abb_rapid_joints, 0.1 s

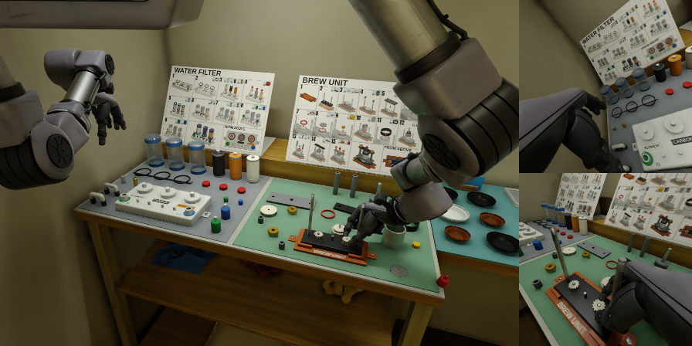R joints -25 40 79 98 -38 -39, 249 -422 39, -9 49 -87, 100 6 -7, 6, tips 15 32 124, 22 60 125, 5 45 63, -12 43 55, -28 40 51. L joints -5 -12 117 -9 -74 -5, 436 224 236, 0 0 -100, -100 0 0, 96, tips 15 12 123, 26 -105 124, 5 -106 125, -16 -106 122, -40 -102 103. Torso joints 720. Base. Camera -415 -207 569, 88 2 -47, 3 -100 1
T_ROB_R: MoveAbsJ [-25.1,40.3,78.7,98.3,-38.1,-39.2], vmax, fine, tool0;
T_ROB_R: g_MoveTo 6.1;
T_ROB_R: Set_thumb [15.5,31.6,124.1];
T_ROB_R: Set_index [21.6,60.0,125.4];
T_ROB_R: Set_middle [5.0,45.3,62.6];
T_ROB_R: Set_ring [-11.8,43.0,55.4];
T_ROB_R: Set_little [-27.7,39.9,50.7];
T_ROB_L: MoveAbsJ [-5.4,-11.6,117.0,-8.9,-74.2,-5.5], vmax, fine, tool0;
T_ROB_L: g_MoveTo 96.0;
T_ROB_L: Set_thumb [15.1,12.0,123.1];
T_ROB_L: Set_index [25.9,-105.4,124.4];
T_ROB_L: Set_middle [5.0,-106.2,125.3];
T_ROB_L: Set_ring [-16.1,-106.3,121.7];
T_ROB_L: Set_little [-39.7,-102.0,103.2];
Set_torso [720.1];
Set_base [0.0,0.0,0.0];

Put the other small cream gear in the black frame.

T_ROB_R: MoveAbsJ [-24.5,39.9,77.9,98.2,-38.4,-39.8], vmax, fine, tool0;
T_ROB_R: g_MoveTo 0.0;
T_ROB_R: Set_thumb [17.0,40.1,121.6];
T_ROB_R: Set_index [21.1,51.6,122.4];
T_ROB_R: Set_middle [5.0,44.9,63.0];
T_ROB_R: Set_ring [-11.6,42.6,55.8];
T_ROB_R: Set_little [-27.4,39.6,51.1];
Set_base [0.0,-0.2,0.0];
